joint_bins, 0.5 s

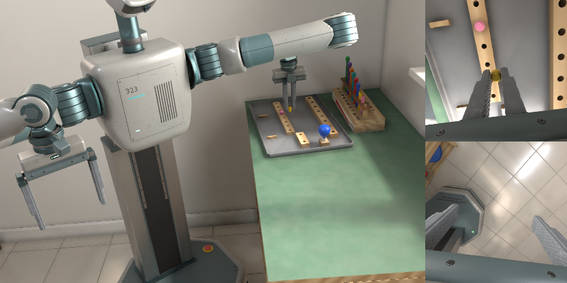R joints 101 68 -77 132 -71 105 -114, 413 -344 288, 0 0 -100, 0 -100 0, 128. L joints 105 49 97 127 93 70 -25, 8 639 90, 0 0 -100, 48 88 0, 18. Torso joints 671. Base. Camera 1252 -414 833, -78 42 -48, 52 84 -12

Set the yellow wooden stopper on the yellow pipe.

128 128 128 128 128 128 128 255 130 109 106 76 98 151 197 0 128 128 128 128
